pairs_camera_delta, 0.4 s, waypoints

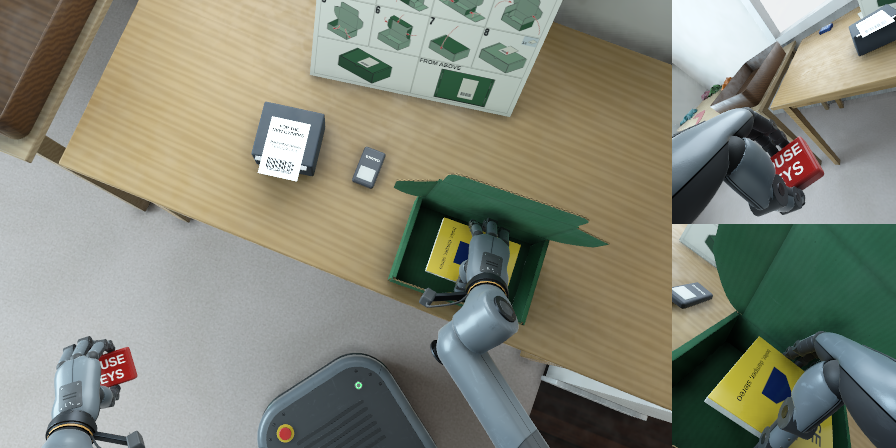R 245 58 1045, 2 10 99, 33 -94 9, 96, tips 17 -18 120, 29 106 123, 6 103 125, -18 103 121. L -377 241 949, -2 8 100, 30 95 -7, 50, tips 17 -12 124, 26 -79 125, 6 -79 125, -15 -79 121. Base. Camera 1888, 0 -16 -99

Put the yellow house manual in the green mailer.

R: position x=+0 y=+7 z=+40 rotation rx=-1.0 ry=+0.0 rz=+0.0 grip=-5 thumb thumb_x=-1 thumb_y=+15 thumb_z=+5 index index_x=+1 index_y=-6 index_z=+2 middle middle_x=+0 middle_y=-7 middle_z=+0 ring ring_x=+0 ring_y=-6 ring_z=+1 | L: position x=+0 y=+0 z=+0 grip=-15 thumb thumb_x=+1 thumb_y=-21 thumb_z=-3 index index_x=+1 index_y=+11 index_z=-1 middle middle_x=+0 middle_y=+7 middle_z=-1 ring ring_x=-2 ring_y=+2 ring_z=+0 | base forward=+0 left=+0 turn_left=+0.0
